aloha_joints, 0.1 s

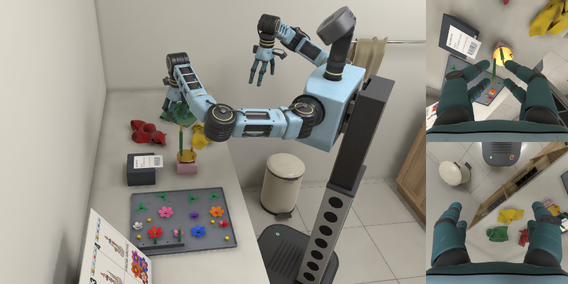R joints 99 24 -63 110 109 -115 2, 345 -52 1189, 0 0 -100, 0 100 0, 112, tips 19 -66 131, 19 66 131, -19 66 131, -19 -66 131. L joints 95 51 -79 84 -89 105 -77, 528 296 1101, 1 0 -100, -34 -94 0, 23, tips 19 20 131, 19 -19 131, -19 -20 131, -19 20 131. Torso joints 734. Base. Camera -180 1256 1855, 40 -70 -59, -85 -53 6
[1.650, 0.897, -1.375, 1.470, -1.552, 1.825, -1.342, 0.20, 0.019, 0.020, 0.131, 0.019, -0.019, 0.131, -0.019, -0.020, 0.131, -0.019, 0.020, 0.131, 1.719, 0.419, -1.103, 1.925, 1.907, -2.007, 0.043, 1.00, 0.019, -0.066, 0.131, 0.019, 0.066, 0.131, -0.019, 0.066, 0.131, -0.019, -0.066, 0.131, 0.734, 0.000, 0.000, 0.000]

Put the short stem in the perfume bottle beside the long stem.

[1.678, 1.019, -1.349, 1.529, -1.529, 1.887, -1.425, 0.20, 0.019, 0.019, 0.131, 0.019, -0.019, 0.131, -0.019, -0.020, 0.131, -0.019, 0.020, 0.131, 1.720, 0.418, -1.104, 1.924, 1.907, -2.007, 0.043, 1.00, 0.019, -0.066, 0.131, 0.019, 0.066, 0.131, -0.019, 0.066, 0.131, -0.019, -0.066, 0.131, 0.734, 0.000, 0.000, 0.000]
